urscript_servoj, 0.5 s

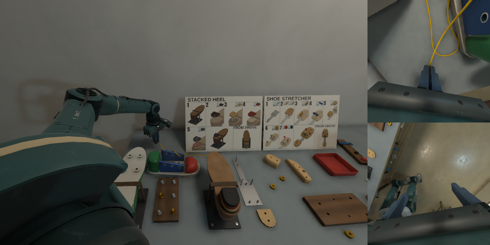R joints 28 128 -11 121 130 -91 18, 268 -398 400, 0 0 -100, 0 -100 0, 110. L joints 84 71 -113 64 101 -63 -89, 430 578 55, 0 0 -100, -99 -16 0, 3. Torso joints 441. Base. Head 43 34. Camera 94 60 587, 60 56 -56, 68 -73 0
servoj([0.4926, 2.2365, -0.1837, 2.1064, 2.2663, -1.5841, 0.3092]) # right
rq_move(0) # right
servoj([1.4632, 1.2391, -1.9762, 1.1234, 1.7688, -1.1004, -1.5606]) # left
rq_move(247) # left
set_torso([0.441])
set_base([0.000, 0.000, 0.0000])
set_head([0.7490, 0.5998])

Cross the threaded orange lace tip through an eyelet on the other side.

servoj([0.4924, 2.2375, -0.1821, 2.1051, 2.2677, -1.5855, 0.3087]) # right
servoj([1.6327, 1.2893, -2.0130, 1.3457, 1.6774, -1.2046, -0.7563]) # left
rq_move(254) # left
